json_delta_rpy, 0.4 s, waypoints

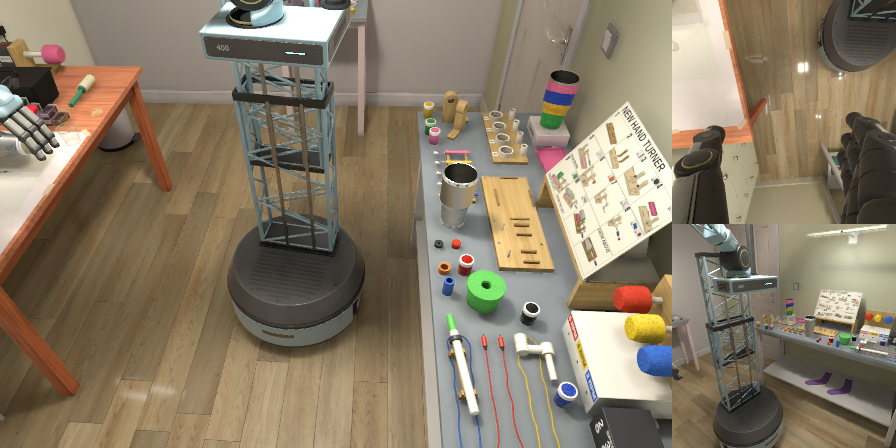R 451 -596 334, 0 0 -100, 0 100 0, 152, tips 0 -92 176, 30 90 178, 0 90 178, -30 90 178. Base. Camera 1366 544 1132, -69 -18 -70, -22 97 -3

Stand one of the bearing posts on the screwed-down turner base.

{"arm": {"position": {"x": 1.6, "y": 1.2, "z": 0.0}, "rotation": {"roll": -0.1, "pitch": 0.1, "yaw": 0.0}}, "base": {"forward": 19.9, "left": 1.3, "turn_left": 7.6}}
